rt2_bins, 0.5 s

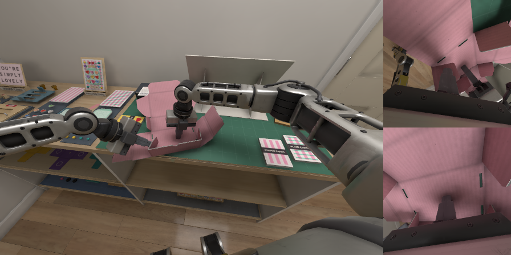R 482 -49 24, 1 19 -98, -1 -98 -19, 0. L 439 66 58, 13 -60 -79, 62 -57 53, 0. Base. Head -14 45. Camera 116 -19 435, 69 -17 -71, -24 -97 0

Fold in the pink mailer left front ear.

0 128 128 128 128 128 128 255 118 110 121 125 129 128 255 128 128 128 128 128
